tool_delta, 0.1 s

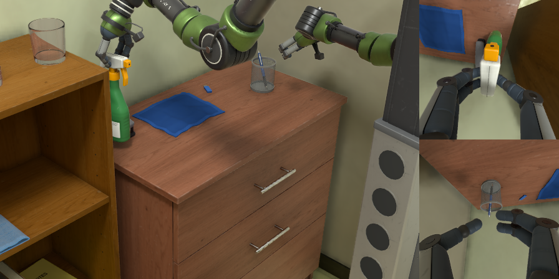R 275 819 1944, -38 73 57, -80 6 -60, 21, tips 0 -20 129, 12 19 131, -12 19 131. L -238 726 1638, -14 97 22, -63 8 -78, 18, tips 0 18 145, 12 -17 146, -12 -17 147. Camera 994, 1 51 86, 100 -3 0

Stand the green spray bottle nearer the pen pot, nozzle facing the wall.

R500500500500500500499t500501500i500500500m500500500 L496486474497503501485t500474487i500520491m500521491
